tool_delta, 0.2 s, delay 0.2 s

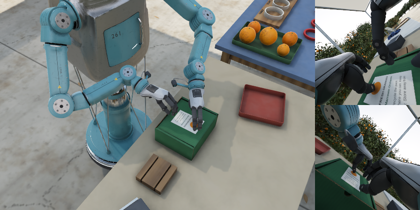R 58 886 741, 49 79 -35, 62 -61 -50, 22, tips 15 28 125, 24 65 125, 6 65 125. L 152 898 685, 4 85 -53, -6 53 84, 43, tips 8 -19 124, 24 -78 126, 7 -77 125. Base. Camera 1812, 0 75 66, 100 -1 0

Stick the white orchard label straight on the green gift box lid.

R418536481499507490501t500499500i500500500m500499500 L528524494499501501514t507514501i500500500m500500500 B500500500
